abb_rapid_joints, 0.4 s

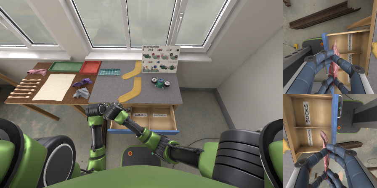R joints -57 12 101 -26 -90 -133, 367 159 915, -10 -1 -99, -99 -9 10, 0, tips 0 -12 144, 12 0 145, -12 1 145. L joints 8 -18 132 12 -82 160, 372 245 915, -10 3 -99, 97 -23 -10, 0, tips 0 11 143, 12 2 145, -12 -1 145. Torso joints 667. Base. Head 0 57. Camera 102 2 1660, 54 0 -84, 0 -100 0
T_ROB_R: MoveAbsJ [-57.4,11.6,100.9,-26.1,-89.8,-133.2], vmax, fine, tool0;
T_ROB_R: g_MoveTo 0.0;
T_ROB_R: Set_thumb [0.0,-12.2,143.9];
T_ROB_R: Set_index [11.5,0.2,145.5];
T_ROB_R: Set_middle [-11.5,0.8,145.4];
T_ROB_L: MoveAbsJ [7.7,-18.3,132.1,11.6,-81.6,160.5], vmax, fine, tool0;
T_ROB_L: g_MoveTo 0.0;
T_ROB_L: Set_thumb [0.0,11.3,143.4];
T_ROB_L: Set_index [11.5,1.9,145.4];
T_ROB_L: Set_middle [-11.5,-1.1,145.0];
Set_torso [667.3];
Set_base [0.0,0.0,0.0];
Set_head [0.1,57.2];

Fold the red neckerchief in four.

T_ROB_R: MoveAbsJ [-57.5,11.8,101.7,-26.1,-90.7,-133.6], vmax, fine, tool0;
T_ROB_R: Set_thumb [0.0,6.3,134.8];
T_ROB_R: Set_index [11.5,-13.6,138.6];
T_ROB_R: Set_middle [-11.5,-11.9,138.7];
T_ROB_L: MoveAbsJ [7.9,-17.9,133.1,11.7,-83.0,160.6], vmax, fine, tool0;
T_ROB_L: g_MoveTo 0.3;
T_ROB_L: Set_thumb [0.0,-5.3,134.8];
T_ROB_L: Set_index [11.5,15.1,137.7];
T_ROB_L: Set_middle [-11.5,11.0,138.2];
Set_torso [628.4];
Set_base [0.1,0.1,0.0];
